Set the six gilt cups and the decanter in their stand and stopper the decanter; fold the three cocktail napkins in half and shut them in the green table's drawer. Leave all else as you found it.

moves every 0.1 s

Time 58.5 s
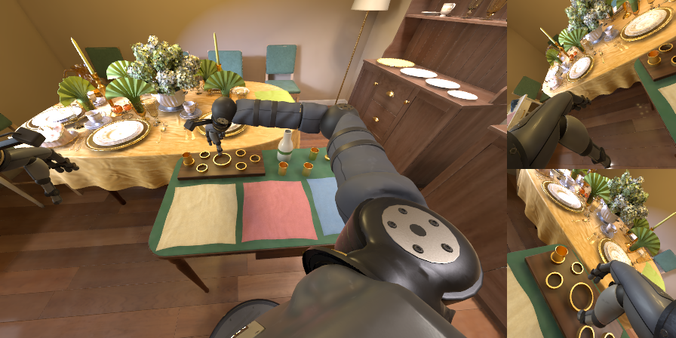C545 R464605386500600500449499586062t515509624i524586626m506585625r490540566l478539560e555558351 L377584323501600500539500408096t515512623i521394624m504394625r487393622l472396602e381517222 E462545

R544499491500506500500
R544499491500506500500
R545499491499505499500
R545499492499505499500
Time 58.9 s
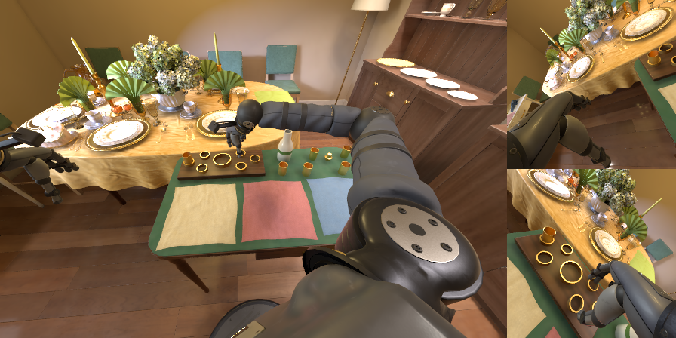C545 R484604382499600500457499590062t515509624i524586626m506585625r490540566l478539560e573557345 L377584323501600500539500408096t515512623i521394624m504394625r487393622l472396602e381517222 E462545

R545499492499506500500
R545499491499506500500
R544500491500505499500
R544499492500505499500
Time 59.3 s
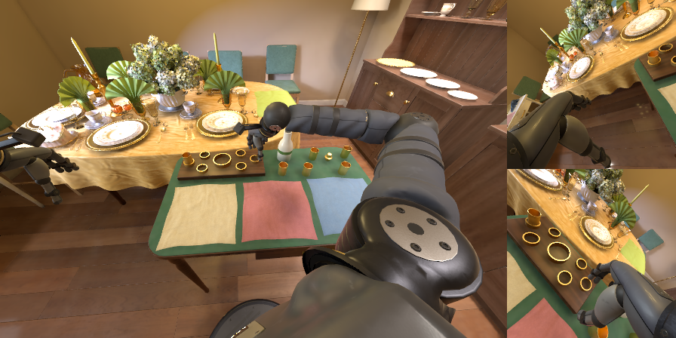C545 R504604378500600500465499594062t515509624i524586626m506585625r490540566l478539560e590556336 L377584323501600500539500408096t515512623i521394624m504394625r487393622l472396602e381517222 E462545

R544499492499506500500
R544499492499506500500
R545499492500506500500
R535499493500504500500
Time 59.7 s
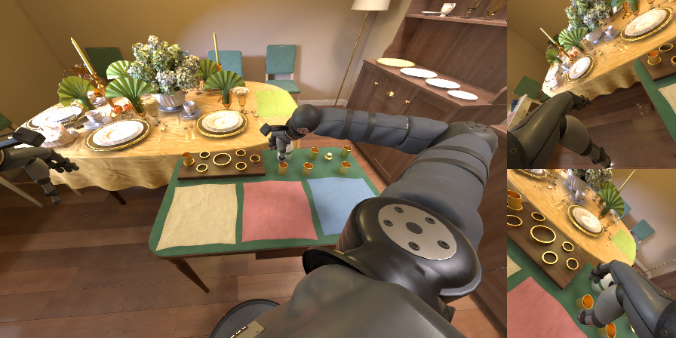C545 R524604374499600500474500596062t515509624i524586626m506585625r490540566l478539560e605554321 L377584323501600500539500408096t515512623i521394624m504394625r487393622l472396602e381517222 E462545

R516500497
R502500500
hold
hold
